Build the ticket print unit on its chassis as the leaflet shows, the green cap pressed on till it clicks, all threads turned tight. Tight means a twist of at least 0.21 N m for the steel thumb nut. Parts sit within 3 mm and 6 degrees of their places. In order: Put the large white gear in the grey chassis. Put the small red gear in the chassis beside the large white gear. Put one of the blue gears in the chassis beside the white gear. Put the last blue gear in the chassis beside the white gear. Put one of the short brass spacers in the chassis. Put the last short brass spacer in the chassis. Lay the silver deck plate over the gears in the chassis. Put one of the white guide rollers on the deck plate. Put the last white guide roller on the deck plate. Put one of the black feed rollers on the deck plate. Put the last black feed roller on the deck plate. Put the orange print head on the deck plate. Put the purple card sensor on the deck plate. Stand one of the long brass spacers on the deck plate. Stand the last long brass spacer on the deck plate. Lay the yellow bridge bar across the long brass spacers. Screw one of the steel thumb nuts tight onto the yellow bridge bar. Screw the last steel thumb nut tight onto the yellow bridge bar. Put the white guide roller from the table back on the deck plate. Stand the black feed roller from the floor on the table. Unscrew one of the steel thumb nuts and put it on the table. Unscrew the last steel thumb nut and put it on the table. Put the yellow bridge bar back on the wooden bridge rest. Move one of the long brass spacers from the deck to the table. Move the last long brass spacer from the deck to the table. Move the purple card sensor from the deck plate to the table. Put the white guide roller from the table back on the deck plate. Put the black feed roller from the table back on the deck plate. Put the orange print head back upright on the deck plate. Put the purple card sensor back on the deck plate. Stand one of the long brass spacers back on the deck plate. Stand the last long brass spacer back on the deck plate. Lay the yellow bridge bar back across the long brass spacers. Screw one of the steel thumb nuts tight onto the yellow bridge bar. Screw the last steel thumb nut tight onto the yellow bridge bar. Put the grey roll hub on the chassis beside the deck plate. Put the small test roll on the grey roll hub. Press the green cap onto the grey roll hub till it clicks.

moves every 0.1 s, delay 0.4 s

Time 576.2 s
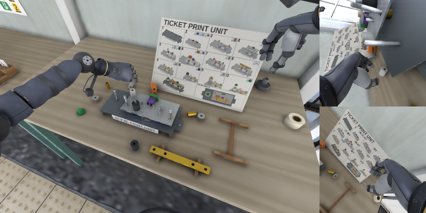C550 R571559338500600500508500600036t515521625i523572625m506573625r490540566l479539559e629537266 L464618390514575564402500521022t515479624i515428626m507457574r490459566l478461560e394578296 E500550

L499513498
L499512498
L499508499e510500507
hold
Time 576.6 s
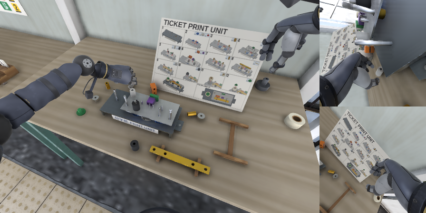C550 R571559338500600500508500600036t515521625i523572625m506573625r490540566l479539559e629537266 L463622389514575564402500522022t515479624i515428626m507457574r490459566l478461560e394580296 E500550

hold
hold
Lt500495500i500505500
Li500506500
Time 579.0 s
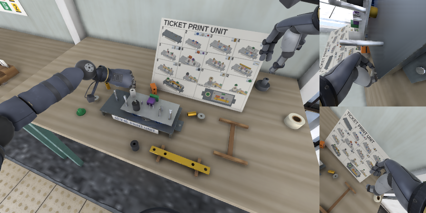C550 R571560338500600500508500600036t515521625i523572625m506573625r490540566l479539559e629537266 L463625389514575564402500522007t515469624i517439626m507456565r490459558l479460552e394581295 E500550

L500496500487487500500
L500496500487486500500
L500496500487487500500
L500496501487487499500
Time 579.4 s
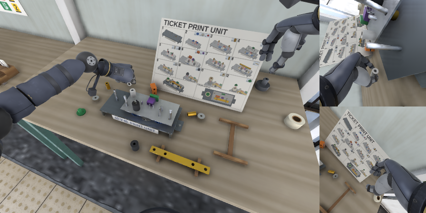C550 R571560338500600500508500600036t515521625i523572625m506573625r490540566l479539559e629537266 L463622390505584555400500509007t515469624i517439626m507456563r490458556l478459551e395576298 E500550

L500497501487487498500
L499497500487486497500e519491513
L499497500488487497500
L499496501488487496500
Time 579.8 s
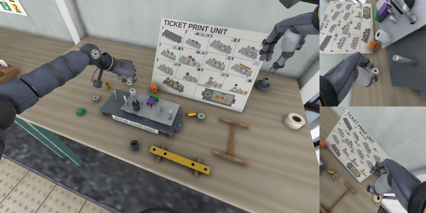C550 R571560338500600500508500600036t515521625i523572625m506573625r490540566l479539559e629537266 L463620390496593537401500489008t515469624i517439626m507455562r490458556l478459551e398571302 E500550

L498497501488487496500
L498497501488487495500
L497498502488487494500
L497499502489487494500
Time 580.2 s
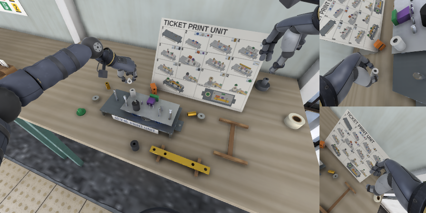C550 R571560338500600500508500600036t515521625i523572625m506573625r490540566l479539559e629537266 L463619390494598518405500470008t515469624i517439626m507455562r490458556l478459551e402568305 E500550

L497500502489487494500
L497501502489487493500
L497502502490487492500
L496503501490486492500
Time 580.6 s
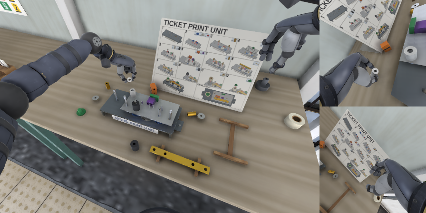C550 R571559338500600500508500600036t515521625i523572625m506573625r490540566l479539559e629537266 L463618391500600499412500452008t515469624i517439626m507455562r490458556l478459551e406567307 E500550

L496502501491486491500
L496502501491487491500t503484495r500499500
L495503500491487490500
L496503500492487490500
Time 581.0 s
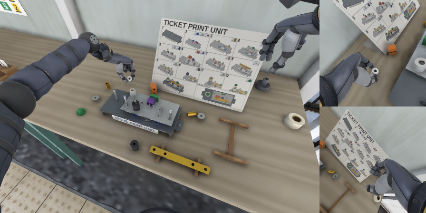C550 R571560338500600500508500600036t515521625i523572625m506573625r490540566l479539559e629537266 L462618392513598484424500436008t515469624i517439626m507455562r490458556l478459551e410567309 E500550

L495503501493487489500
L496503500493487489500e506504502
L496503500493487489500
L495502500494487489500
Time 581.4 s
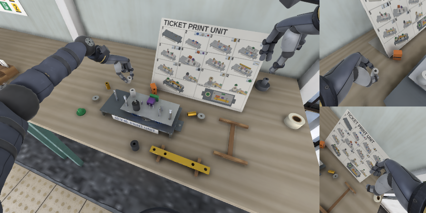C550 R571559338500600500508500600036t515521625i523572625m506573625r490540566l479539559e629537266 L462619393528593476436499423008t516470624i517439626m507455562r490458556l478459551e410570308 E500550

L495503500495486488500
L496504499496486488500
L496504500496487488500
L496504501497489489500
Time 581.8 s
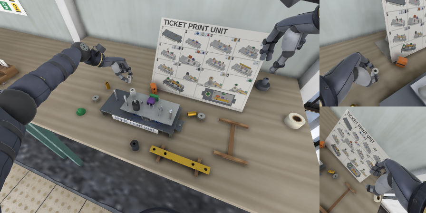C550 R571559338500600500508500600036t515521625i523572625m506573625r490540566l479539559e629537266 L461619394549583474454499411008t516470624i517439626m507455562r490457556l478459551e408572307 E500550

L496504501498492491500
L497503501499494494500
L498502500
hold
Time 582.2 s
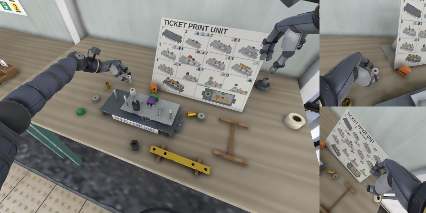C550 R571559338500600500508500600036t515521625i523572625m506573625r490540566l479539559e629537266 L461620395567571480472500404008t516470624i517439626m507455562r490457556l478459551e403578303 E500550

hold
hold
hold
L500500497
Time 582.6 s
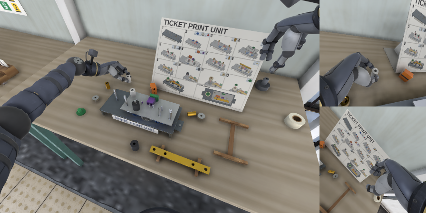C550 R571559338500600500508500600036t515521625i523572625m506573625r490540566l479539559e629537266 L460621396574566484479500402008t516470624i517439626m507455562r490457556l478459551e402581301 E500550

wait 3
L500504498501500501500
L500507497502500501500
L500508497
L498507498501500501500
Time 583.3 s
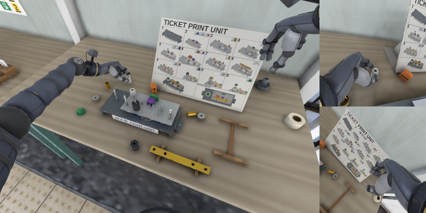C550 R571559338500600500508500600036t515521625i523572625m506573625r490540566l479539559e629537266 L460621396573566484479500402008t516470624i517439626m507455562r490457556l478459551e402581301 E500550

L499507498
L500506498
hold
L499501498
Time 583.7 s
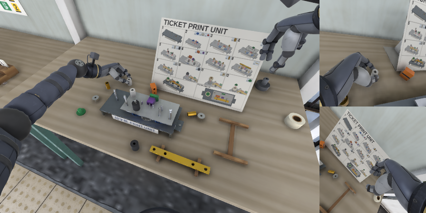C550 R571559338500600500508500600036t515521625i523572625m506573625r490540566l479539559e629537266 L460623396573567485479501402008t517470624i517439626m507455562r490457556l478459551e402582300 E500550

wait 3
Lt501488496i501513495
Lt500496499i500505499
Lt500501500i500499500
Lt500502500i500497500
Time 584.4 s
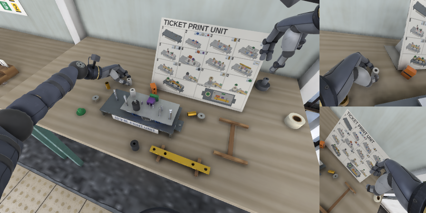C550 R571559338500600500508500600036t515521625i523572625m506573625r490540566l479539559e629537266 L460625396572568485479502402008t517470624i517439626m507455562r490457556l478459551e403583300 E500550

Lt500503500i500497500
Lt500504500i500496500
Lt500507500i500491500m500501505r500501502l500500503
Lt499505500m500501506r500502506l500501503
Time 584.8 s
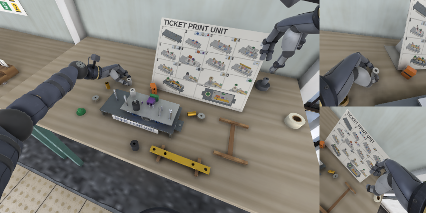C550 R571559338500600500508500600036t515521625i523572625m506573625r490540566l479539559e629537266 L460625396572568485479502402010t517471624i516438626m507455562r490457556l478459551e403583300 E500550

Li499495499m499500507r500500505l501502506
Lm499500506r500501503
Lm500500505r500500502l500500503
Lr500500502l500500502
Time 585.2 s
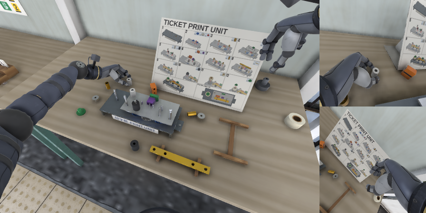C550 R571559338500600500508500600036t515521625i523572625m506573625r490540566l479539559e629537266 L460625396572568485479502402015t516475624i516434626m507455563r490458556l478459551e403583300 E500550

Lm500500502r500500502l500500502
Lr500500502
Lr500500502
hold
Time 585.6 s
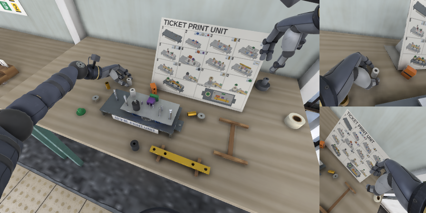C550 R571559338500600500508500600036t515521625i523572625m506573625r490540566l479539559e629537266 L460625396572568485479502402022t516479624i515427625m506456571r490459562l479461557e403583300 E500550

Lr500501501
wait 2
L499490498t500498500i500501500
L499478497500501500500t500492499i501506499m500500499r500500499l501500499
L500467495501506501500t500498500i500501500m500500501r500499500l501500500e503480509
L500463491501511502500t500492499i500507499m500500499r500500499l500500499e506476512
L501468487501516503500t499503501i499499501m500500501r500500501l500500501
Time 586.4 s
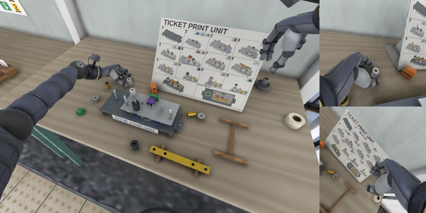C550 R571559338500600500508500600036t515521625i523572625m506573625r490540566l479539559e629537266 L460625396572568485479502402022t516479624i515427625m506456574r490460566l478461559e403583300 E500550

L502480483501518503500
L504488481501519503500
L503493479501519504500t500502500i500499500
L504493479502520503500
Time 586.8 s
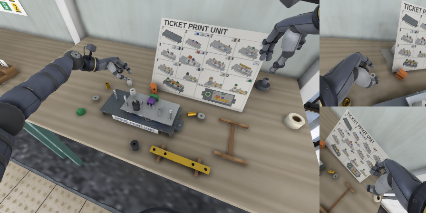C550 R571559338500600500508500600036t515521625i523572625m506573625r490540566l479539559e629537266 L460613394570569480471502404015t516474624i516431625m506457574r490460565l479461559e400576301 E500550

L505494479503520503500
L506494479503519503500
L507494479503519503500
L508494479502519503500
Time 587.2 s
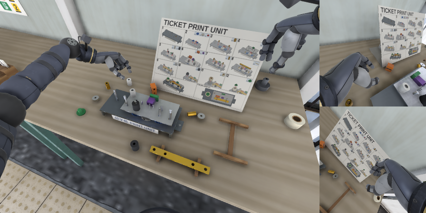C550 R571560338500600500508500600036t515521625i523572625m506573625r490540566l479539559e629537266 L461607386558573464446501416019t515477625i515429626m506457574r490460566l479461560e403572304 E500550

L510493480503519502500
L511493480503519502500
L511494480503519502500
L512494480503519502500e526488511
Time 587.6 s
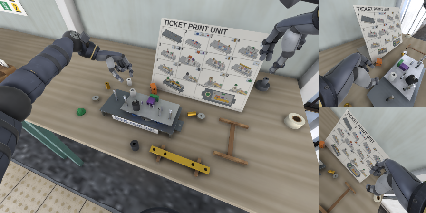C550 R571559338500600500508500600036t515521625i523572625m506573625r490540566l479539559e629537266 L463605379544577454427501432019t515477625i515429625m506457574r490460566l479461560e407569307 E500550

L513493481504519501500
L514493482504519501500
L515493482504519501500
L516494482504519501500
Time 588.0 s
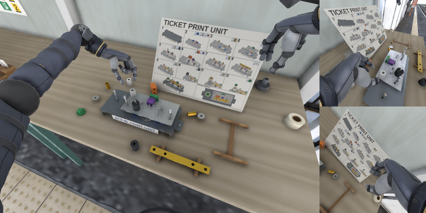C550 R571559338500600500508500600036t515521625i523572625m506573625r490540566l479539559e629537266 L467602371527580447411501455020t515477625i515429625m506457574r490460566l479461560e412567310 E500550

L516494483504519500500
L517494484504519500500
L517494484504519500500
L519494484504519499500
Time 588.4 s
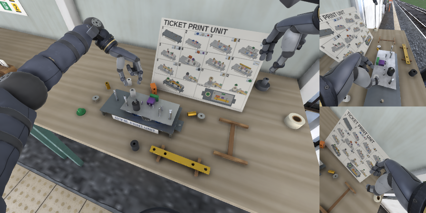C550 R571559338500600500508500600036t515521625i523572625m506573625r490540566l479539559e629537266 L473599364510584446402500482020t515477625i515429625m506457574r490460566l479461560e418563312 E500550

L521495484503518499500
L523505484503515499500
L521517485502511499500
L513523489501506500500e527504501
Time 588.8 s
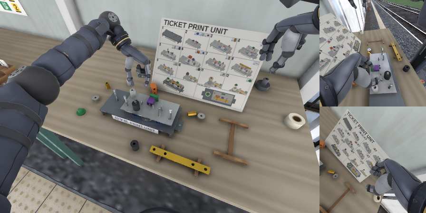C550 R571559338500600500508500600036t515521625i523572625m506573625r490540566l479539559e629537266 L480596358493587451401500514020t515477625i515429625m506457574r490460566l479461560e426561315 E500550

L504521494
L499513497
L498505497500500499500
hold
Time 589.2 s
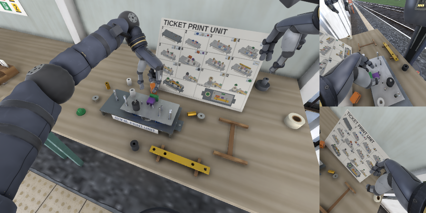C550 R571559338500600500508500600036t515521625i523572625m506573625r490540566l479539559e629537266 L490598353484589458407500536020t515477625i515429625m506457574r490460566l479461560e435562316 E500550

L498500496
hold
hold
hold
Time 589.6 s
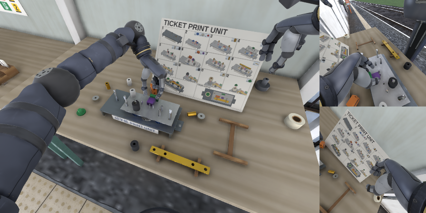C550 R571560338500600500508500600036t515521625i523572625m506573625r490540566l479539559e629537266 L491604352483589458408500538020t515477625i515429625m506457574r490460566l479461560e437563316 E500550

hold
L498500497
hold
hold
L498501497
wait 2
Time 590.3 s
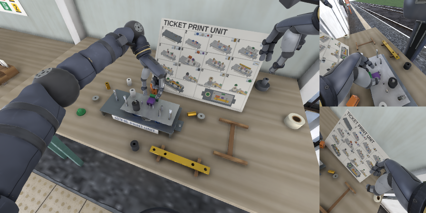C550 R571560338500600500508500600036t515521625i523572625m506573625r490540566l479539559e629537266 L491604352483589458408500538020t515477625i515429625m506457574r490460566l479461560e436563316 E500550

Lt500502500i500499500
hold
Lt500501500i500499500
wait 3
L497506496501500500500
L496513496501499500500
L496516496501499500500
L498515496
L499513496
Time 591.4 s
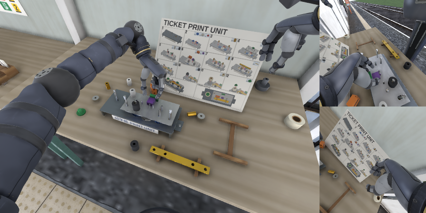C550 R571560338500600500508500600036t515521625i523572625m506573625r490540566l479539559e629537266 L491604353483589458408500538022t515479625i515428625m506457574r490460566l479461560e437563316 E500550

L499512496
hold
L498503497
hold
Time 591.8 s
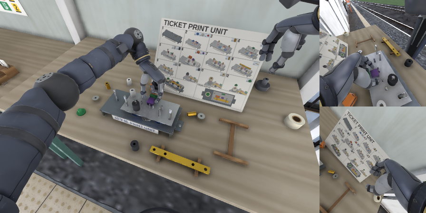C550 R571560338500600500508500600036t515521625i523572625m506573625r490540566l479539559e629537266 L490610352483590459407500537022t515479625i515428625m506457574r490460566l479461560e435566315 E500550

hold
Lt500495500i500504500
Lt500494500i500505500
Lt500494500i500505500
Lt500495500i500505500
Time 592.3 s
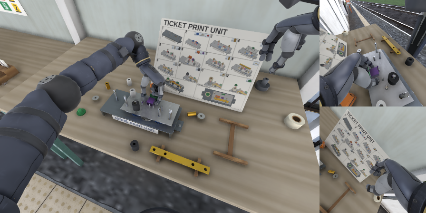C550 R571560338500600500508500600036t515521625i523572625m506573625r490540566l479539559e629537266 L490613352483590459407499537021t515478625i515428625m506457574r490460566l479461560e436568315 E500550

Lt500495500i500505500
Lt500499499i500502499
Lt500493498i501507498m500500499r500500499l500500499
Lt501486496i502513496m500500497r500500497l500500497
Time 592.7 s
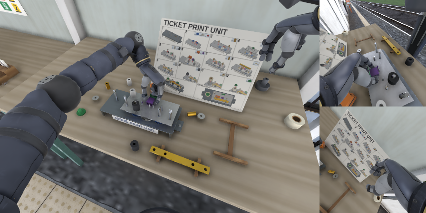C550 R571560338500600500508500600036t515521625i523572625m506573625r490540566l479539559e629537266 L490613352483590459407499537014t515473625i515432626m506457574r490460566l479461560e436568315 E500550

Lt500487497i501511497l501500497
L499500496t500493498i500507498m500500497r500500497
Lm500500497r500500497l501499498
Lm500500497l500500498
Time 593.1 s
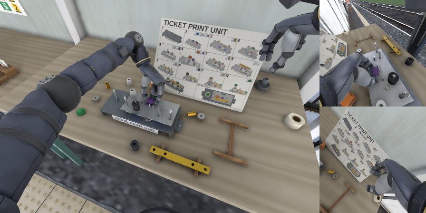C550 R571560338500600500508500600036t515521625i523572625m506573625r490540566l479539559e629537266 L490613352483590459407499537012t516472624i516434625m506456574r490460566l479461560e436568315 E500550

Lt501492498m500500497r500500497l500500498
Lm500500497r500500497l500500498
L498496497
L498491496m500500497r500499498l500499498
L498485496
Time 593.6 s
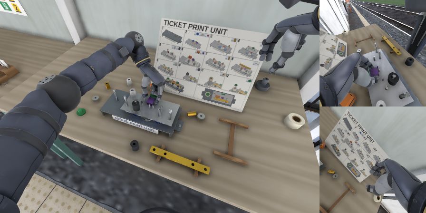C550 R571560338500600500508500600036t515521625i523572625m506573625r490540566l479539559e629537266 L490613352483590459407499537011t515472624i515435625m506456569r490460561l479460555e436568315 E500550

L499482496
L499480497m500499499r500499499l500499499
L499480497
L498481497
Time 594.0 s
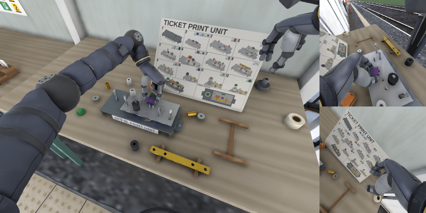C550 R571560338500600500508500600036t515521625i523572625m506573625r490540566l479539559e629537266 L490611352483590459407499537011t515472624i515435625m506456566r490460559l479460553e435567315 E500550

L498484497e513485502
L498491497e514489502
hold
hold
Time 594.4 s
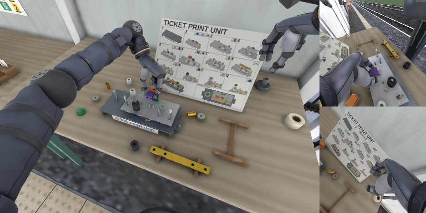C550 R571560338500600500508500600036t515521625i523572625m506573625r490540566l479539559e629537266 L490602352483590459407499537012t515472624i515435625m507455564r490458557l478459552e434564315 E500550

hold
L501491497
L505483497502500499500
L517487499507499497500
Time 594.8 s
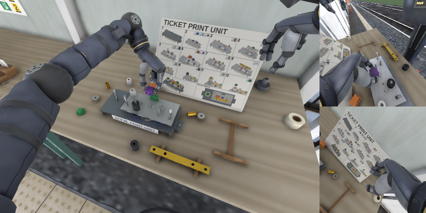C550 R571559338500600500508500600036t515521625i523572625m506573625r490540566l479539559e629537266 L490598352483590459407499537012t515472624i515435625m507455564r490458557l478458552e434561316 E500550

L528498499512497495500
L529504498516497494500
L524508497518497493500t500492498i501508498r499499499
L520509495518496493500t500490498i501509498m500500499e492505499
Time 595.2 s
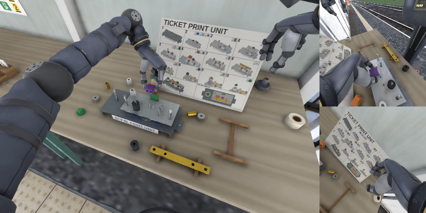C550 R571559338500600500508500600036t515521625i523572625m506573625r490540566l479539559e629537266 L492594352483590460407500537012t515472624i515435625m507455564r490458557l478458552e434559316 E500550

L519509493518496493500t501488497i502511497e492504499
L519509492518497494500t501486496i502513496r500499499
L520510491518497494500t501489497i502512497l500500499
L519511489518496494500t500493498i501507498
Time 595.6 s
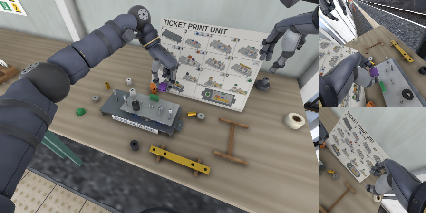C550 R571559338500600500508500600036t515521625i523572625m506573625r490540566l479539559e629537266 L502594353490597477406499534012t515472624i515435625m507455564r490458557l478458552e431560315 E500550

L518511487518496494500
L517510485518497494500l501500500
L516511484518497495500r500500501l501500501
L516511483518497495500
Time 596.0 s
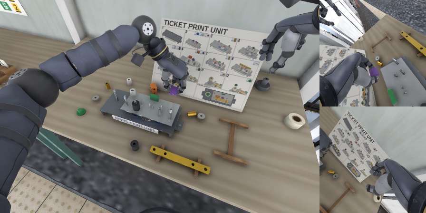C550 R571559338500600500508500600036t515521625i523572625m506573625r490540566l479539559e629537266 L512598352500600503404499529011t515471624i515435625m507455563r490457556l478458551e424563314 E500550

L515512481518497495500
L514512480518497496500
L513512479518497496500
L512511478519497496500
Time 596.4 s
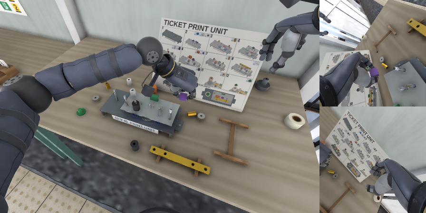C550 R571559338500600500508500600036t515521625i523572625m506573625r490540566l479539559e629537266 L520603348507595529403499524011t515471624i515435625m507455563r490457556l478458551e419566312 E500550

L510511477519497497500
L510511476519497497500
L510513475519497497500
L509520475516497497500
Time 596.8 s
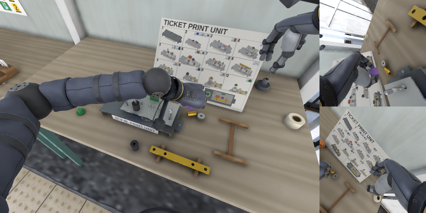C550 R571559338500600500508500600036t515521625i523572625m506573625r490540566l479539559e629537266 L528608341511582556402500519011t515471624i515435625m507455563r490457557l478458552e419572311 E500550

L508525477512498498500t501492498i501508498
L505525485507499499500t501493499i501507499
L502520493m500500501
L499512498
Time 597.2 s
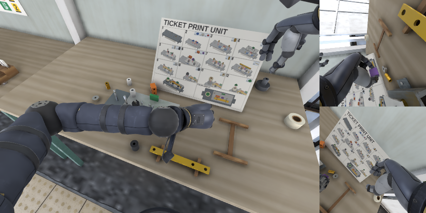C550 R571559338500600500508500600036t515521625i523572625m506573625r490540566l479539559e629537266 L533612331511563577401500515011t515471624i515435625m507455563r490457557l478458552e423586307 E500550

L498505499
hold
hold
L499505499500500499500
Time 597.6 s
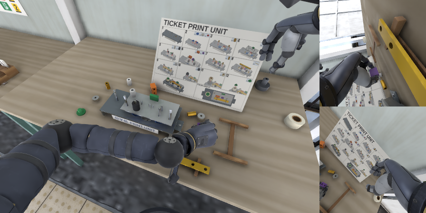C550 R571559338500600500508500600036t515521625i523572625m506573625r490540566l479539559e629537266 L536621325511554583401500513012t515471624i515434625m507455563r490457557l478458552e427597302 E500550

L499510499500500498500e504502500
L498511499
L498508499
L499505499
